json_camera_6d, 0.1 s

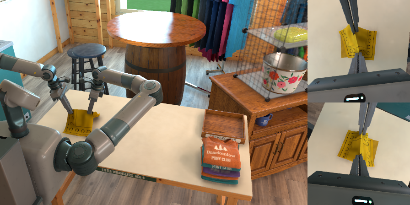R -369 50 1621, -34 79 52, -1 -55 83, 3. L -479 49 1619, 29 80 53, 1 55 -83, 3. Base. Camera 1045, 2 -83 -55
{"right": {"position": [-0.369, 0.050, 1.621], "rotation": [-0.941, -0.278, -0.191, -0.006, -0.552, 0.834], "gripper": 0.003}, "left": {"position": [-0.479, 0.049, 1.619], "rotation": [0.957, -0.247, -0.154, 0.009, 0.553, -0.833], "gripper": 0.003}, "base": [0.000, 0.000, 0.000]}

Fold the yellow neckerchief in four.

{"right": {"position": [-0.369, 0.030, 1.608], "rotation": [-0.942, -0.276, -0.190, -0.007, -0.551, 0.835], "gripper": 0.006}, "left": {"position": [-0.478, 0.028, 1.606], "rotation": [0.957, -0.247, -0.154, 0.008, 0.552, -0.834], "gripper": 0.000}, "base": [0.000, 0.000, 0.000]}
